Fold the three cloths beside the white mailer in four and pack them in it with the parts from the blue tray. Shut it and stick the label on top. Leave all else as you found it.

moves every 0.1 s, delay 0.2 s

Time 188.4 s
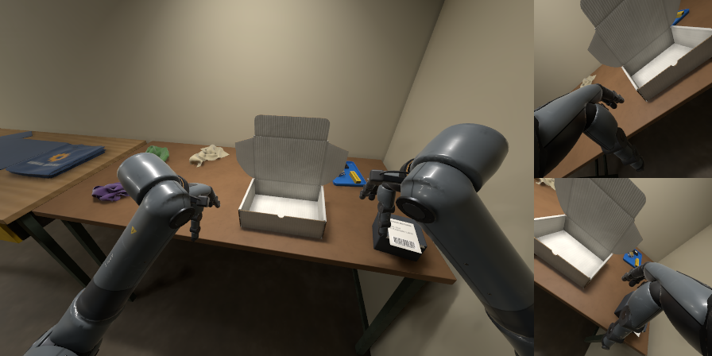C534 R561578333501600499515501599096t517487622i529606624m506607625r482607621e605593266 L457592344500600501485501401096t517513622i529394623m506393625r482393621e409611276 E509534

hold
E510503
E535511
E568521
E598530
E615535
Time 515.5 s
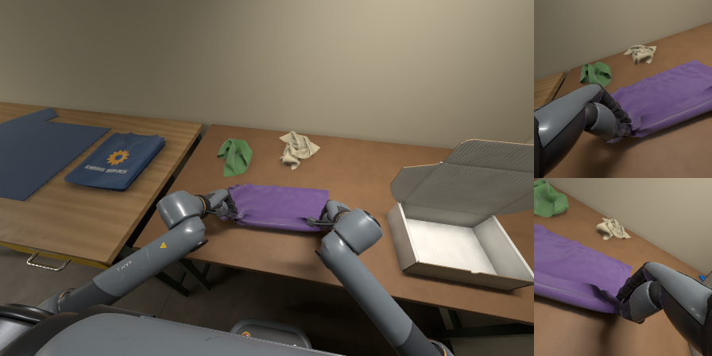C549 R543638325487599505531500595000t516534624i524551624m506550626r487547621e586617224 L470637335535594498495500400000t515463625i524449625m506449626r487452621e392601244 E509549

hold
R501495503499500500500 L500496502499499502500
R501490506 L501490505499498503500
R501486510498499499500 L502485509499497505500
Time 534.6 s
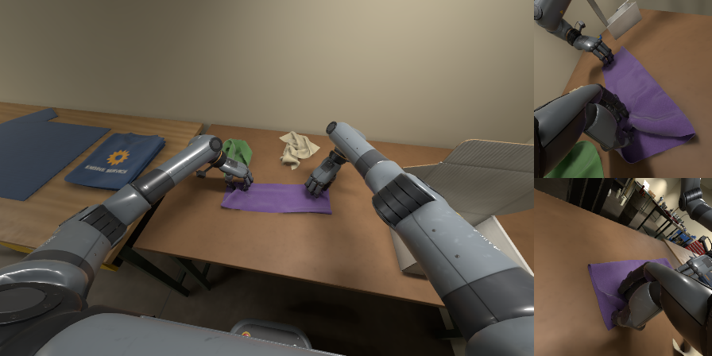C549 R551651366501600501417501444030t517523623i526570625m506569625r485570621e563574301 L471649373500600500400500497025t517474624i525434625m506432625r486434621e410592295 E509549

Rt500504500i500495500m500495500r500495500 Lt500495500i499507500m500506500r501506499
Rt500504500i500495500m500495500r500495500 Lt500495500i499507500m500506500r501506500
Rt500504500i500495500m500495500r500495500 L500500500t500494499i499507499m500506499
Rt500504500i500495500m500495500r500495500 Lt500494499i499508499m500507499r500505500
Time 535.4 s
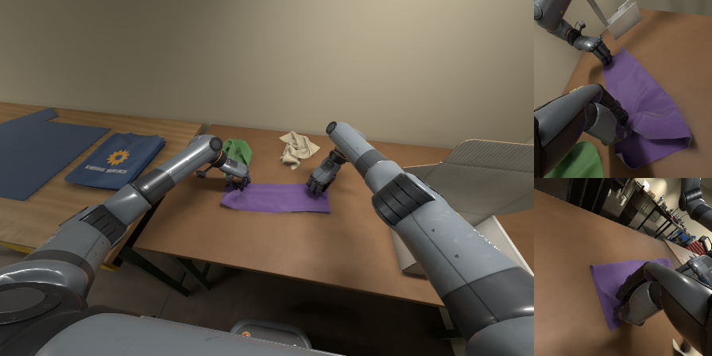C549 R551651366501600501417501444008t517533624i524557625m506557625r486558621e563573301 L471649373500600500400500497002t517465624i524448625m506445626r487448621e410592295 E509549

Rt500505500i499494499m500494499r500495500 Lt501490497i500506498m500505497
Rt500505500i499494499m500494499r500495500 Lt501483494i499510496m500506496
Rt500505500r500495500 Lt502476491i499514494m500508495
Rt500507500
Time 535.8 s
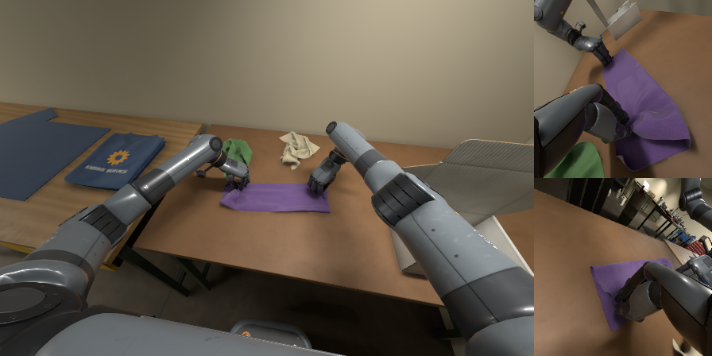C549 R551651367501600501417501444000t517537624i524551625m506551625r487552621e563573301 L471649373500600500400500497000t517465625i524449625m506447626r487452621e410592295 E509549

Rt500507499
Rt501508498i500497499m500498499
Rt502514495i499493497m500496498
Rt503519493i499490496m500494497
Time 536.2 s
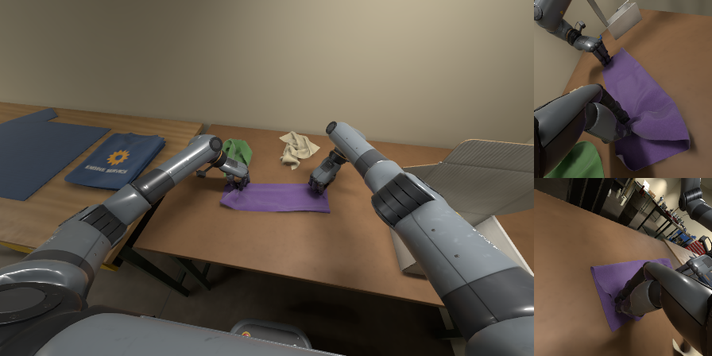C549 R551651367501600501417501444000t515542624i524550625m506548625r487548621e563573301 L471649373500600500400500497000t517464624i524449625m506447626r487452621e410592295 E509549

Ri499489495
Rt503518493
Re504502499
R499500500 L501501500e498497501
hold
R499500499
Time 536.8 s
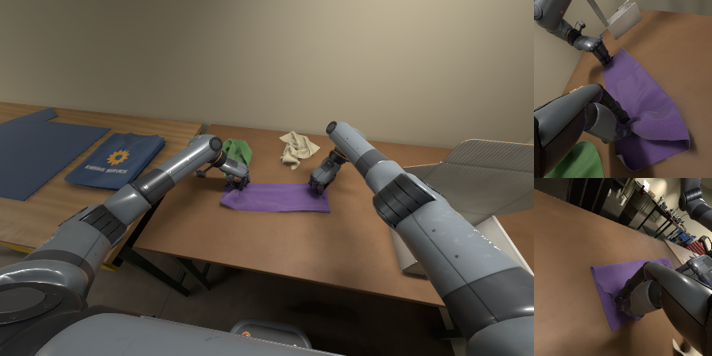C549 R551650367501600501417501444000t515542624i524550625m506548625r487548621e564574301 L471649373500600500400500497000t517464624i524449625m506447626r487452621e409591296 E509549

R499500499 L501500501500499500500
hold
R499500500500499500500
R498500500 L501501500
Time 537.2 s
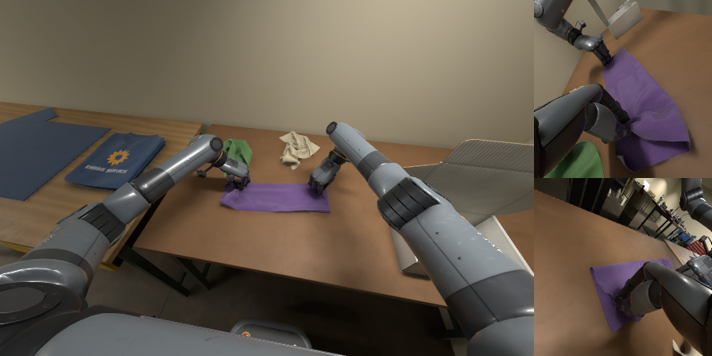C549 R551650366501600501417501444000t515542624i524550625m506548625r487548621e566575300 L471649373500600500400500496000t517464624i524449625m506447626r487452621e409591296 E509549

hold
L501500500
R500500499
hold
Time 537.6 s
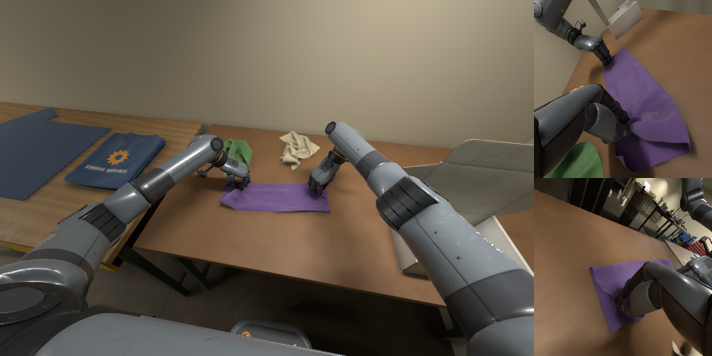C549 R551650366501600501417501444000t515542624i524550625m506548625r487548621e566575300 L472649373500600500400500496000t517464624i524449625m506447626r487452621e410591296 E509549

hold
hold
hold
hold
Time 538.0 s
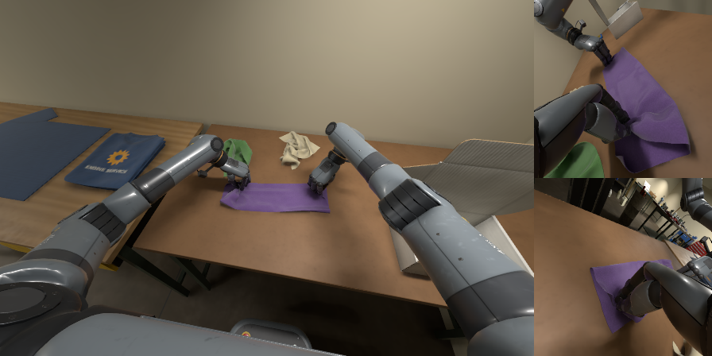C549 R551650366501600501417501444000t515542624i524550625m506548625r487548621e567576300 L472649373500600500400500496000t517464624i524449625m506447626r487452621e410591296 E509549

hold
R500498500t503516494i499490496m500495497r500501500 L500498499
R500496500t502505497i500500499m500505500r499508501 L499495498
R501494500t501486500i502516501m500520500r498522501 L498491498501500501500
R501492500t501476500i502525500m500524500r497528500 L498488497
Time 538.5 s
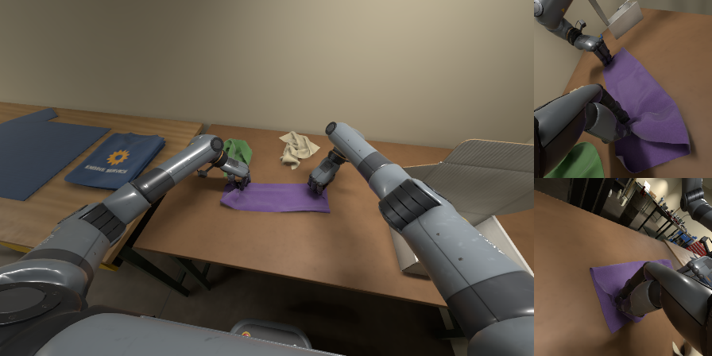C549 R550650366501600500417501444000t516542624i524551625m506550625r487550621e568576299 L472648372500600500400500496000t517464624i524449625m506447626r487452621e409591295 E509549

R501491500500501500500t501477501i502521500m500518500 L498487497500501500500
R501491500t500484500i501514500m500513500 L497487497
R501492501i501506500 L498487497
R500492501 L498488497
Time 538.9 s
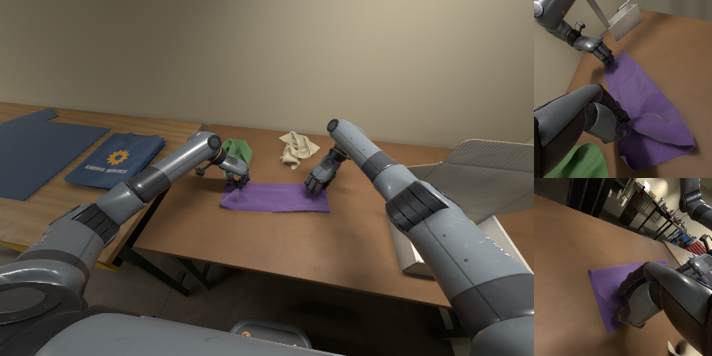C549 R551646366501600501417501444036t517521624i526573625m506572625r485576621e572577298 L471644372500600500400500496000t517464624i524449625m506447626r487452621e406589295 E509549

R500493500 L498490498
R500495500 L498493498
L500496499
R500499500
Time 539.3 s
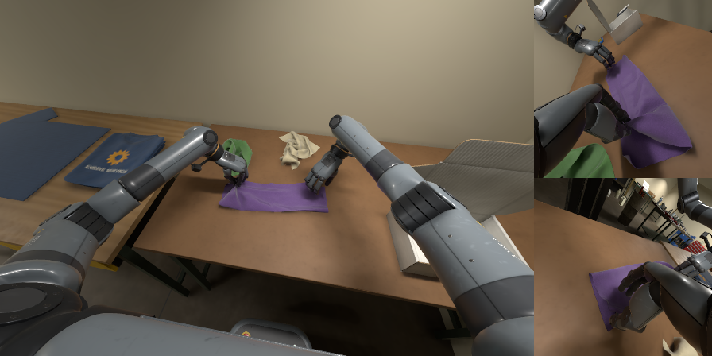C549 R551644366501600500417501444046t516516624i526578625m506578625r485578621e573576298 L470639371500600501400500496000t516464624i524449625m506447626r487452621e405588294 E509549

hold
hold
hold
R500501500
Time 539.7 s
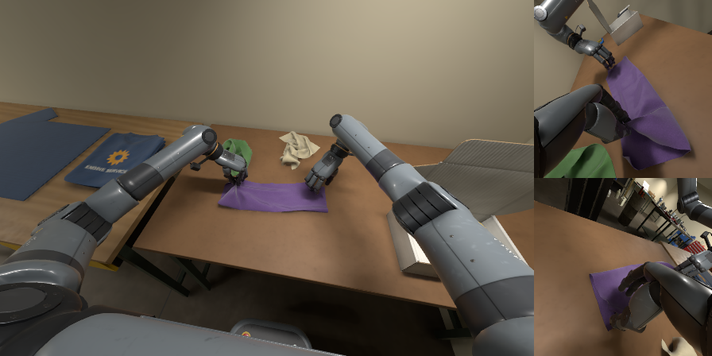C549 R551643366501600500417501444046t516516624i526578625m506578625r485578621e573576298 L470638370500600500400500497000t516464624i524449625m506447626r487452621e404588294 E509549

R500504500
R500505501
R500506502
R500506502
R500506501500500501500
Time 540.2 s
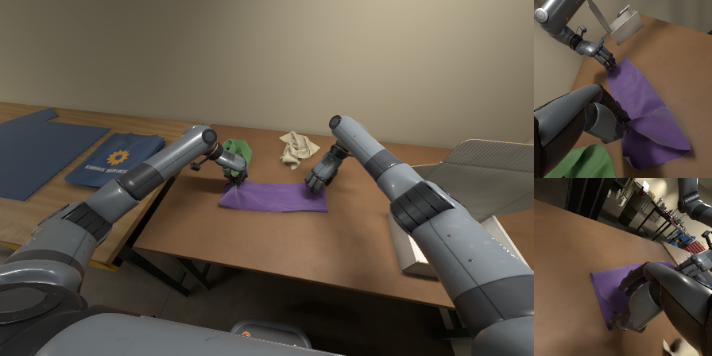C549 R551645367501600500417501444046t516516624i526578625m506578625r485578621e570575299 L470638370500600500400500497000t516464624i524449625m506447626r487452621e404588294 E509549

R501505501
R500505500
R500504500e479488507
Re480489506
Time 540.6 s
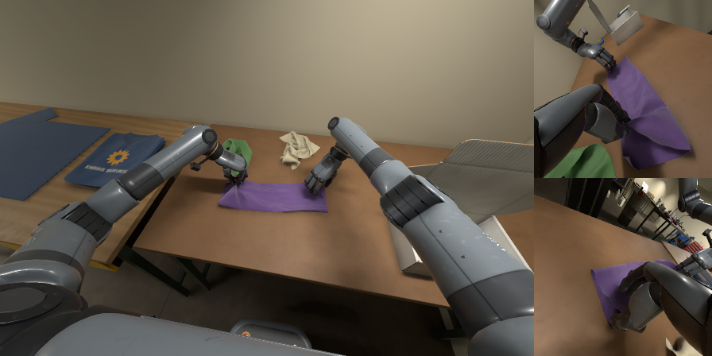C549 R551647367500600500417500444046t516516624i526578625m506578625r485578621e565573301 L470638370500600500400500497000t516464624i524449625m506447626r487452621e405588294 E509549

hold
hold
hold
hold
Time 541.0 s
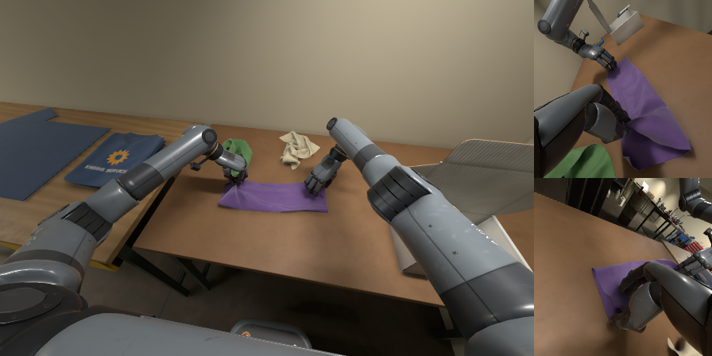C549 R551648367500600500417500444046t516516624i526578625m506578625r485578621e560570302 L470638370500600500400500497000t516464624i524449625m506447626r487452621e405588294 E509549

hold
hold
Rt500506500i499494500m500494500r500495500e509505497
R499500499e518509495
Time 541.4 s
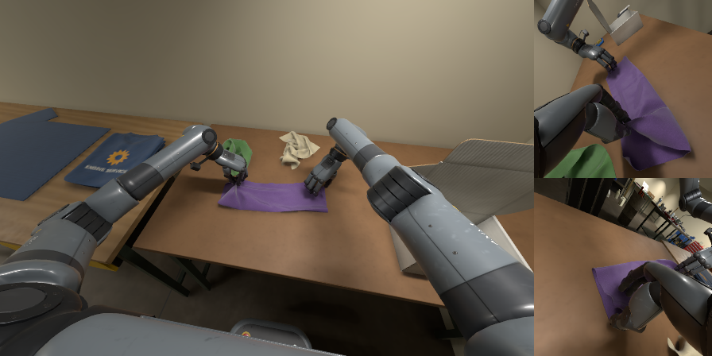C549 R551648367500600500417500444046t516516624i526578625m506578625r485578621e560570302 L470638370500600500400500497000t516464624i524449625m506447626r487452621e404588294 E509549

R499500499t500506500i499494500m500494500r500494500e517508495
R498500498t500505500i499494500m500494500r501494500e512505498
R497500499t500504500i499494500m500494500r501494500e506503498
R497500499t500504500i499493500m500494500r501494500
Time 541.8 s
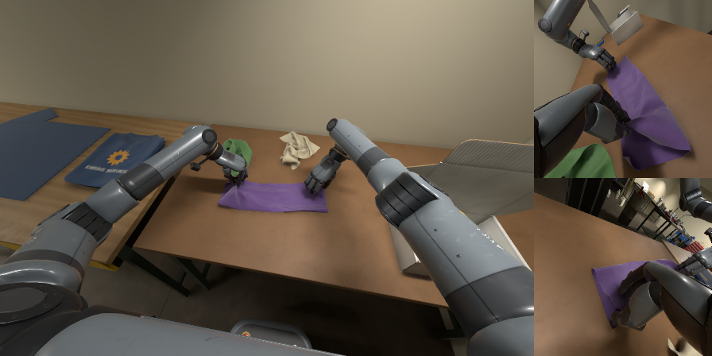C549 R551648367500600500417500444033t517522624i526571625m506572625r485572621e566573301 L470638370500600500400500497000t516464624i524449625m506447626r487452621e404588294 E509549

R497500498t500505500i499493500m500494500r501494500
R498499498500500501500t500505500i499493500m500494500r501494500
R497500498t500505500i499493500m500494500r501494500
R497500499t500505499i499493499m500494499r501494500
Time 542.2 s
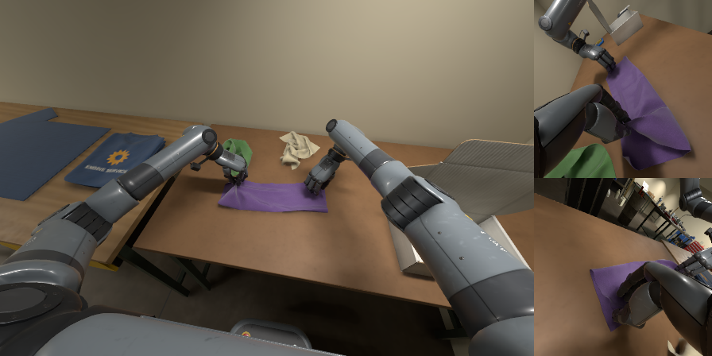C549 R549648366500600500417500444018t517528624i525561625m506563625r486563621e569575299 L470638370500600500400500497000t516464624i524449625m506447626r487452621e405588294 E509549

R497500499t500505499i499493499m500494499r501494499
R497499499t500505500i499494500m500494500r501494499
Rm500495500r501494500
R499500499499500500500t500504500m500496500
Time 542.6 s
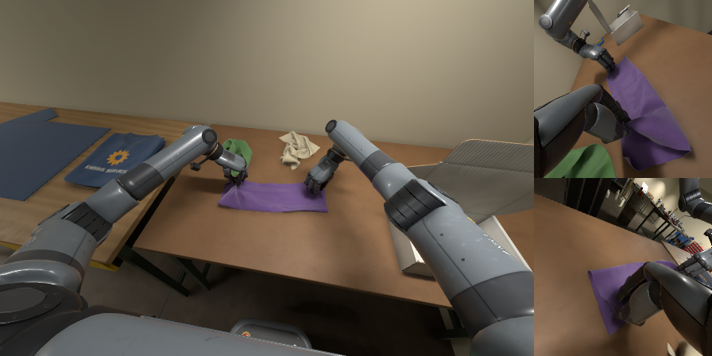C549 R548648366500600500417500444004t517534623i524553625m506555625r487555621e570576299 L470638370500600500400500497000t516464624i524449625m506447626r487452621e405588294 E509549

Rt500505500i500499499
Rt500505500
Rt500505500
Rt501503499i500500499m500499500
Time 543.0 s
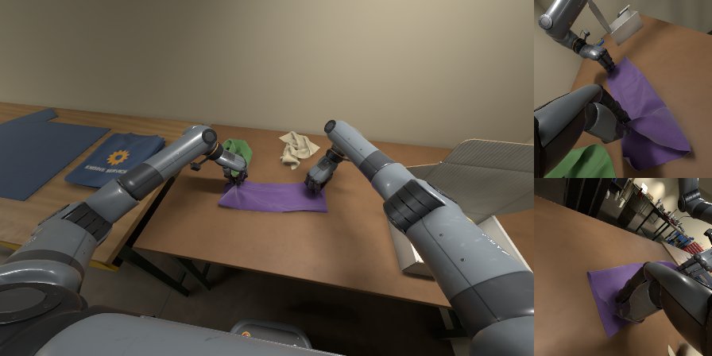C549 R548648366499600499417499444000t517537624i524550625m506551625r487551621e569576299 L470638370500600500400500497000t516464624i524449625m506447626r487452621e405588294 E509549

Rt501503499
Ri500501500
Rt501504499i500501500
hold
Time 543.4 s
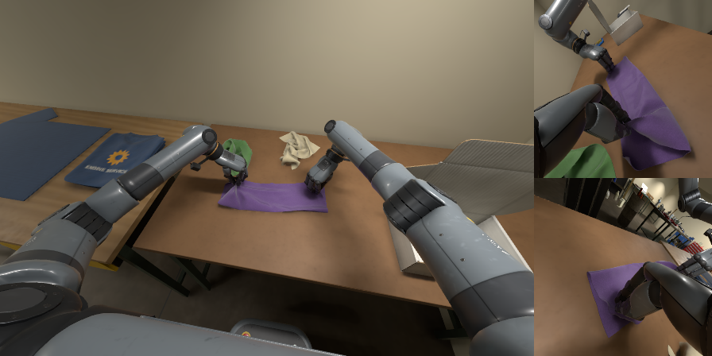C549 R548648366500600499417499444000t516538624i524549624m506550625r487551621e569576299 L470638370500600500400500497000t516464624i524449625m506447626r487452621e405588294 E509549

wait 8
R501499500500501500500i500504501
R502499501500502500500t500499499i501506501m500505500r500505500
R503499501500504500500t500488500i501516502m500511500r499510500
R503499501500505500500t500480500i502524501m500521500r498521501
R504499501500505500500t500480500i502524499m500522500r498521500
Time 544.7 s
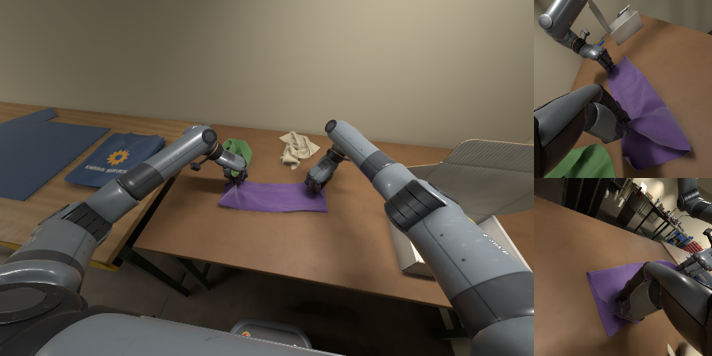C549 R548648366500600499415499447003t516535624i524554626m506555624r487556621e570576299 L470638370500600500400500497000t516464624i524449625m506447626r487452621e405588294 E509549

R503499502500505501500t500488500i501515499
R503499502501506501500i501506499r499507499
R503499502501506500500
R504499501500506500500
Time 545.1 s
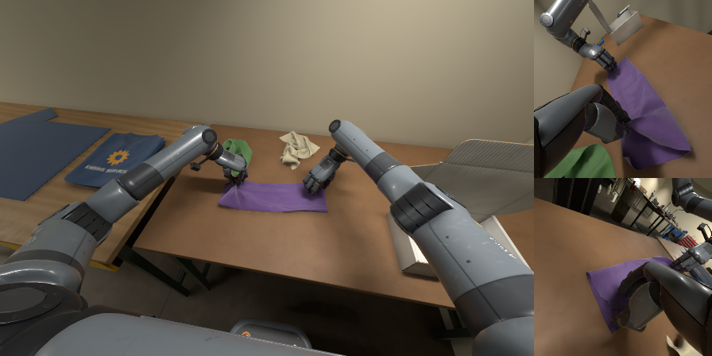C549 R550648367499600500411499454044t516516624i526577625m506577624r485577621e574577297 L470638370500600500400500497000t516464624i524449625m506447626r487452621e405588294 E509549

R504499501500505500500
R503500501500504500500
R501500501500503500500
R501499501
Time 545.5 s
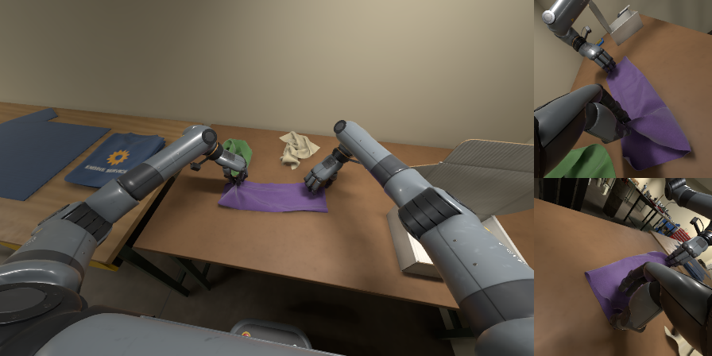C549 R551647367499600500408499460045t516516624i526577625m506577624r485578621e577578296 L470638370500600500400500497000t516464624i524449625m506447626r487452621e404588294 E509549

hold
R500500500
hold
hold
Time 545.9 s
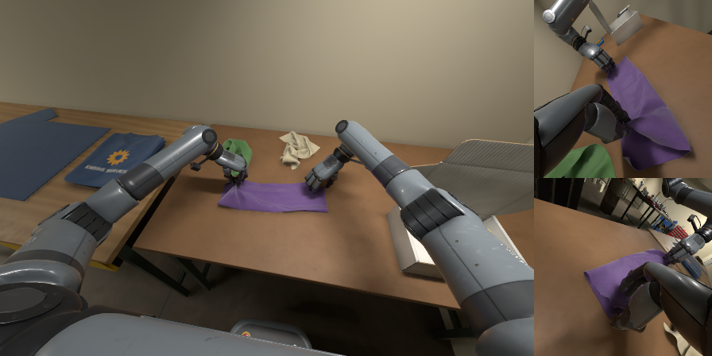C549 R551647368499600500408499462045t516516624i526577625m506577624r485578621e577578296 L470638370500600500400500497000t516464624i524449625m506447626r487452621e405588294 E509549

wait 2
R500502500
R500503500
R500505500
R500505500
R500505500
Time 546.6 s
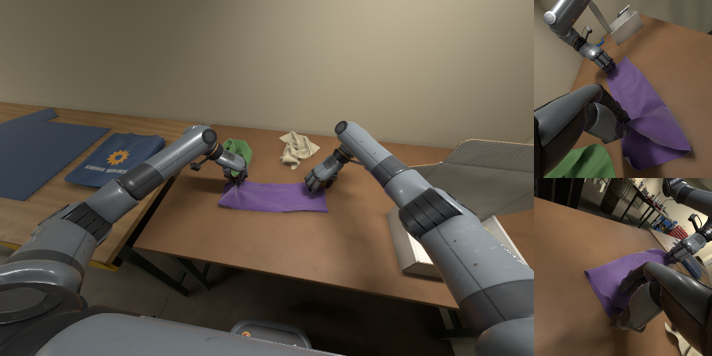C549 R551649368499600500407499462045t516516624i526577625m506577624r485578621e576578296 L470638370500600500400500497000t516464624i524449625m506447626r487452621e405588294 E509549

R500505500500501500500
R500505499
hold
R500501500
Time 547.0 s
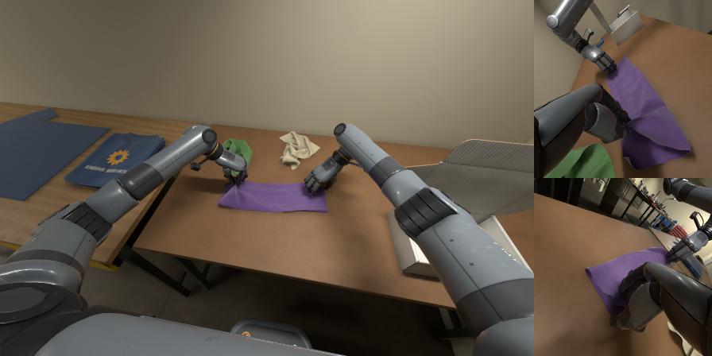C549 R551651368499600500407499463045t516516624i526577625m506577624r485578621e575579296 L470638370500600500400500497000t516464624i524449625m506447626r487452621e405588294 E509549

hold
R500500500
hold
Rt501506500i500495500m500496500r500496500
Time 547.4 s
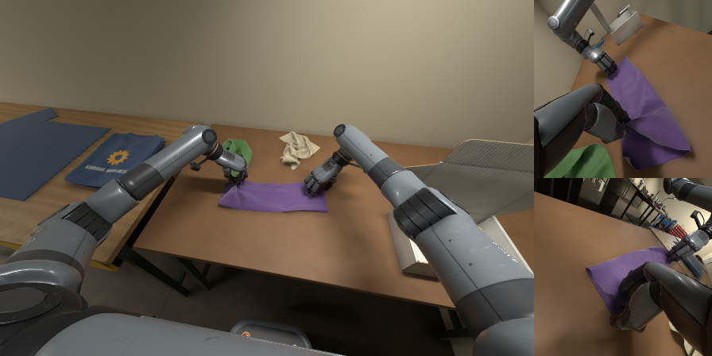C549 R551651368499600500407499463045t516516624i526577625m506577624r485578621e574579297 L470638370500600500400500497000t516464624i524449625m506447626r487452621e405588294 E509549

Rm500495500r500495500
R499500499t500506500i500495500m500495500r500495500
R497500499t500505500i499494500m500495500r500495500
R497500499t500505500m500495500r500495500
R497500499t500505500i499494500m500495500r500495500
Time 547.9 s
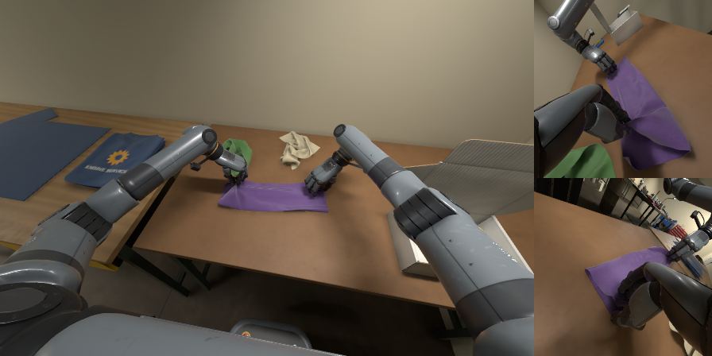C549 R551651367499600500407499463032t517523624i526571625m506571624r485572621e575579296 L470638370500600500400500497000t516464624i524449625m506447626r487452621e405588294 E509549

R498500498t500505500i499494500m500495500r500495500
R498500498t500505500i499494500m500495500r500495500
R497500499t500506499i499493499m500495500r500495500
R497500499499500500500t500506499i499493499m500495500r500495500
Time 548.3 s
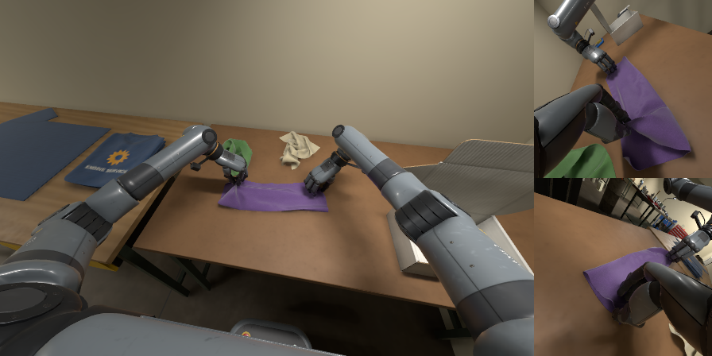C549 R549651367499600500407499463020t517528624i525564625m506565625r486565621e576580295 L470638370500600500400500497000t516464624i524449625m506447626r487452621e405588294 E509549

R497500499t500505500i499494500m500495500r500495500
R497500499i500495500m500495500r500495500
R497500498t500504500i500495500m500495500r500495500
Rt500505500i499494500m500495500r500495500
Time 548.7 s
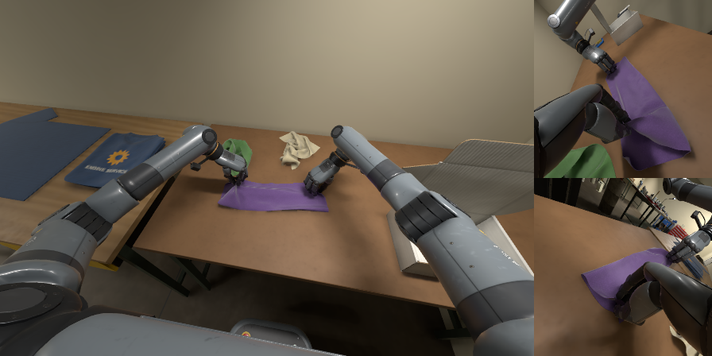C549 R548651366499600499407499463007t517534624i524557625m506559625r486559621e576580295 L470638370500600500400500497000t516464624i524449625m506447626r487452621e405588294 E509549

R499500500t500505500i499494500m500495500r500495500
Rt500505500i499493499m500494500r500495500
Rt500507499m500494499r500495500
Rt500505499i500497499r501494500
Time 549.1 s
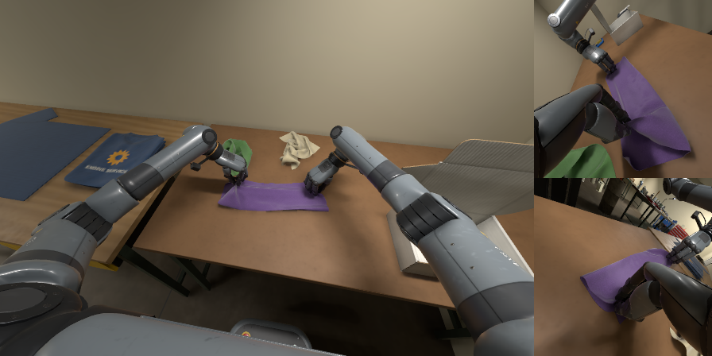C549 R547651366499600499407499463001t517536625i524553626m506555625r487554621e576580295 L470638370500600500400500497000t516464624i524449625m506447626r487452621e404588294 E509549

Rt501511497i499493498m500496498
Rt501517494i499490496m500494497
Rt502521492i499487495m500493496
Rt502522492i499488495
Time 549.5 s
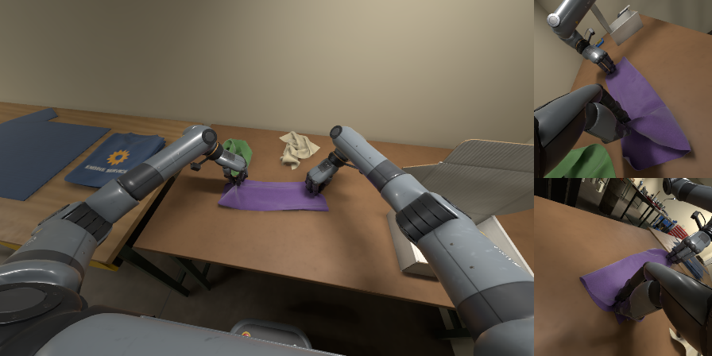C549 R547651366499600499407499463000t517536625i524551625m506553626r487548622e576580295 L470638370500600500400500497000t516464624i524449625m506447626r487452621e405588294 E509549

hold
hold
hold
hold
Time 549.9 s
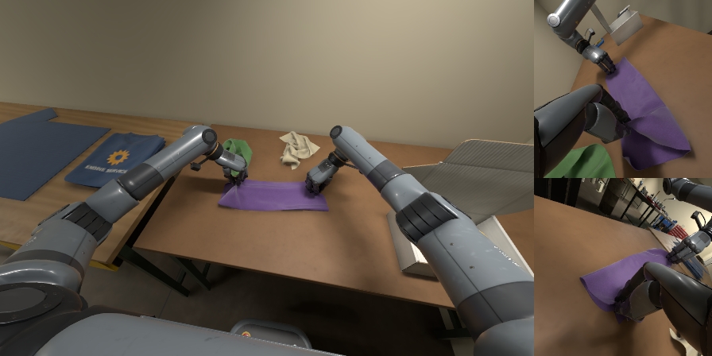C549 R547651366499600499407499463000t517537625i524552625m506553626r487548622e576580295 L470638370500600500400500497000t516464624i524449625m506447626r487452621e405588294 E509549

R500498499
R500494498
R500490497
R499487496
R499486497
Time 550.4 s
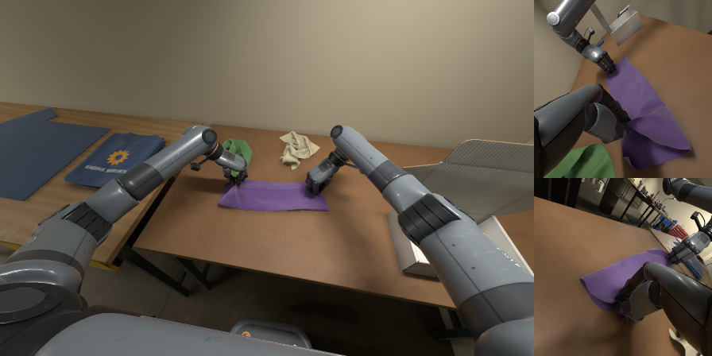C549 R547649365499600499407499463000t517537624i524552625m506553625r487548622e579581294 L470638370500600500400500497000t516464624i524449625m506447626r487452621e404588294 E509549

R498485497501499500500
R499485497
R499486496
R499489497
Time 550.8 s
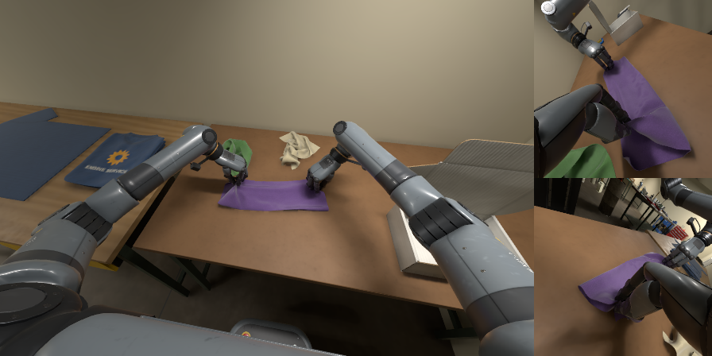C549 R547642364500600500408500462000t517537624i524552625m506553625r487548621e583581292 L470638370500600500400500497000t516464624i524449625m506447626r487452621e405588294 E509549

R499492498
hold
hold
hold
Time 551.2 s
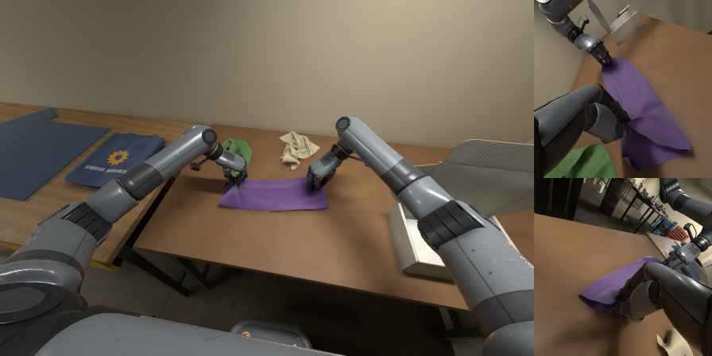C549 R547639363499600500408500462000t517537624i524552625m506553625r487548621e585581291 L470638370500600500400500497000t516464624i524449625m506447626r487452621e405588294 E509549

R500499500
hold
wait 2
L500500499500500501500
L500500499500501504500
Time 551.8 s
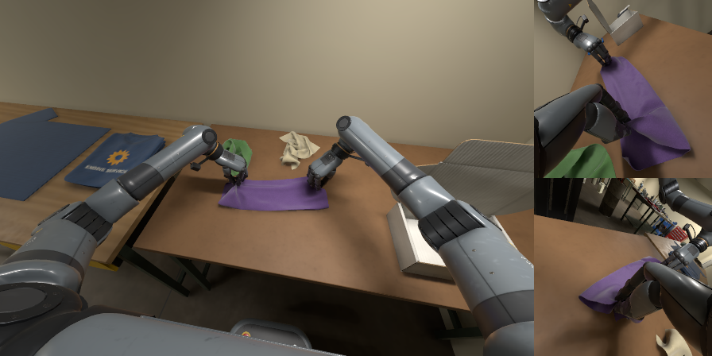C549 R547639363499600500408499462000t517537624i524552625m506553625r487548621e585581291 L470638370500600500400500496000t516464624i524449625m506447626r487452621e405588294 E509549

R501500500501500499500e503497500 L501500500500501507500
R501500500501500497500 L502500501500502512500
R501500501501501496500 L502500501500503516500
R500501501501501496500 L502500501501502517500
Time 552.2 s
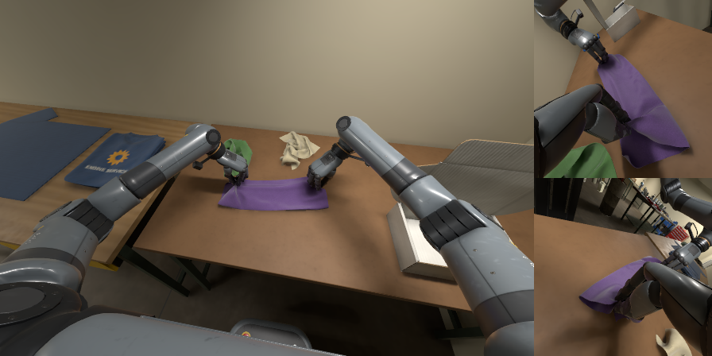C549 R547639363502600501408503462000t517537625i524552625m506553625r487548621e586580291 L470639370486599500401486499000t516464624i524449625m506447626r487452621e406586297 E509549

R500501501502500496500 L502500501501502517500
R500500501502500496500 L502501501500503517500
R500500500501500496500 L502501502500503517500
R500500501501500496500 L502501502500502517500
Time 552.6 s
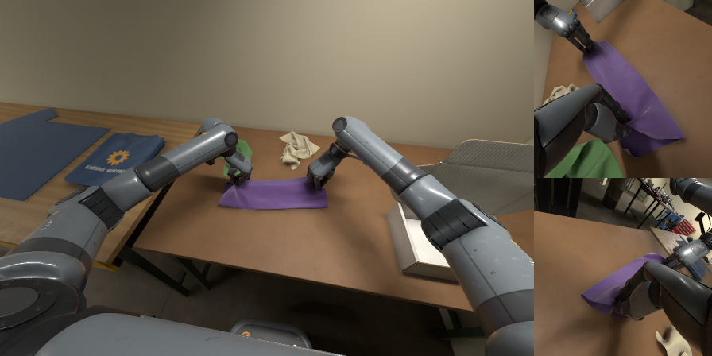C549 R547639364507600503408508463000t517537624i524552625m506553625r487548621e587580291 L470639371465593501407465502000t516464624i524449625m506447626r487452621e412583303 E509549

R501501502501500497500 L503501502501502517500
R501505502501500498500 L503504501501502512500
R500509501 L504507501500501507500
R499514501 L507512501
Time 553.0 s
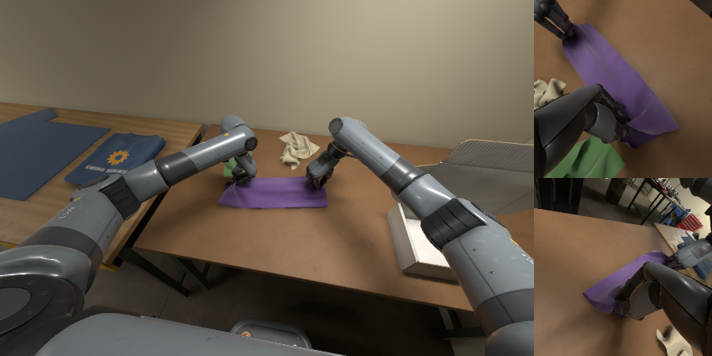C549 R547640365512599504408512463000t517537624i524552625m506554626r487548622e586580291 L470639372445583503417445504000t516464624i524449625m506447626r487452621e419581308 E509549

R499517502 L510515501500500499500
R499517502498500505500 L512514500500501493500
R499514502497500509500 L511510500500500488500
R499510502497500509500 L510506499500500488500
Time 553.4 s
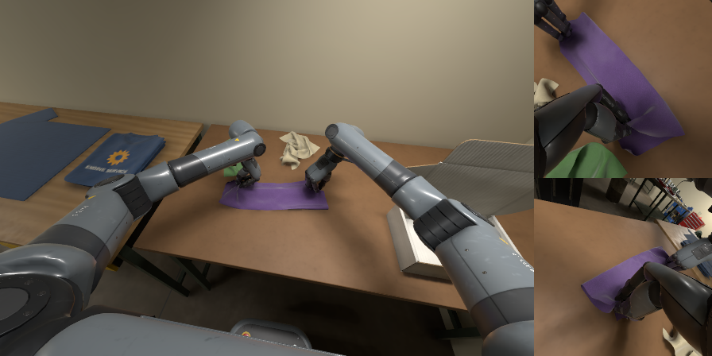C549 R547647365509600503408510462000t516537624i524552625m506553626r487547621e582581292 L474645372446584503416446505000t516464624i524449625m506447626r487452621e423583308 E509549

R498506501497500507500 L507504499500500491500
hold
L501501500
hold
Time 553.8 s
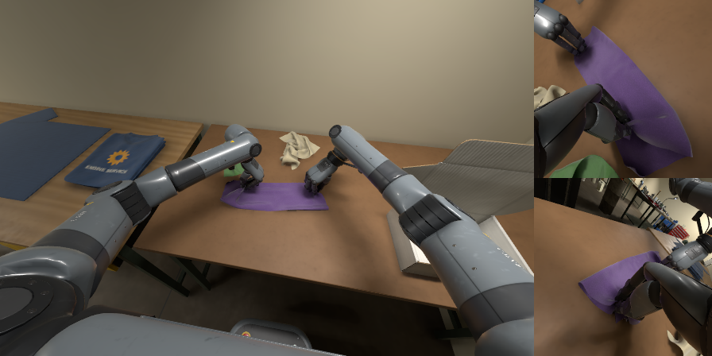C549 R546650366499600499407499462000t516537624i524552625m506553626r487547621e577581295 L478647372457590503410457505000t516464624i524449625m506447626r487452621e422586307 E509549

hold
hold
hold
R500501499 L499500500499501496500
L498500501499501492500
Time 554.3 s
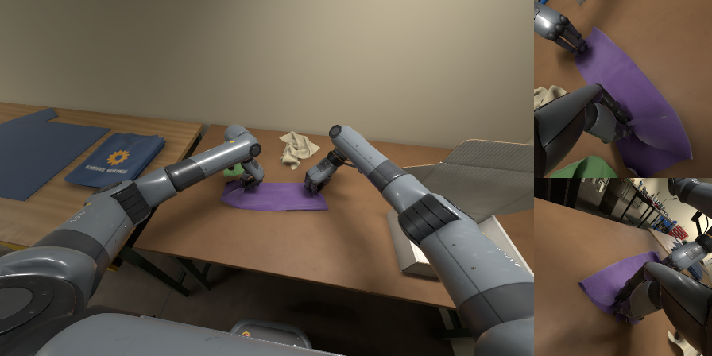C549 R546650366499600499407499462000t516537624i524552625m506553626r487547621e577581295 L478647372457590503410457505000t516464624i524449625m506447626r487452621e422586307 E509549

L496501501499502488500
R499501500500500501500 L495502502499503485500
L493503502498503484500
R500502500 L492503502498503484500
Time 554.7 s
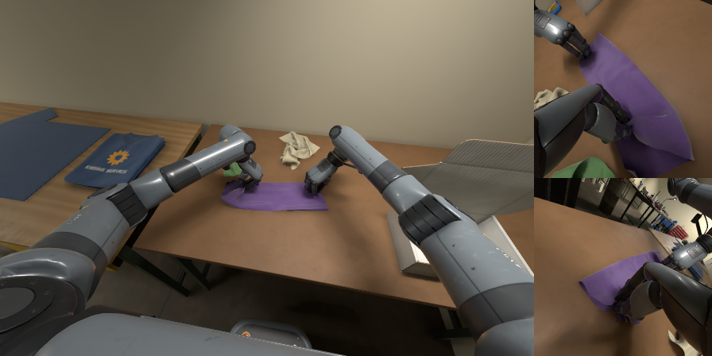C549 R546650366499600499407499462000t516537624i524552625m506553626r487547621e577581295 L477648373470595502405470508000t516464624i524449625m506447626r487452621e418587304 E509549

R500502500 L492503502498504484500
R500502500 L491503502498504485500
R500502500 L492502502498504488500
L493502502498503492500
